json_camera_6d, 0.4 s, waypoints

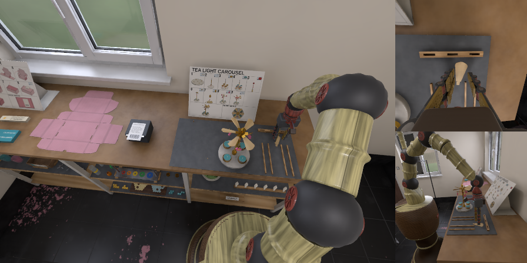R 459 30 973, 9 58 81, 99 0 -11, 36. Base. Camera 865, 0 -57 -82
{"arm": {"position": [0.459, 0.030, 0.973], "rotation": [0.066, -0.817, 0.573, 0.993, 0.000, -0.115], "gripper": 0.036}, "base": [0.000, 0.000, 0.000]}

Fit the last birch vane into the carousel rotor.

{"arm": {"position": [0.465, 0.015, 0.983], "rotation": [0.066, -0.824, 0.563, 0.998, 0.053, -0.040], "gripper": 0.049}, "base": [0.000, 0.000, 0.000]}
